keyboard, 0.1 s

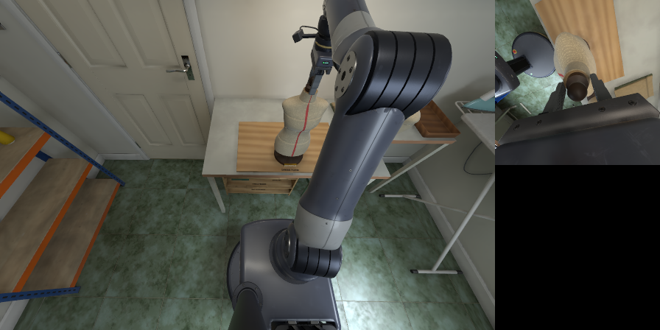R 224 361 551, 0 100 1, 11 -1 99, 50. Base. Camera 782, 0 85 53, 100 0 0

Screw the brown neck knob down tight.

> q13
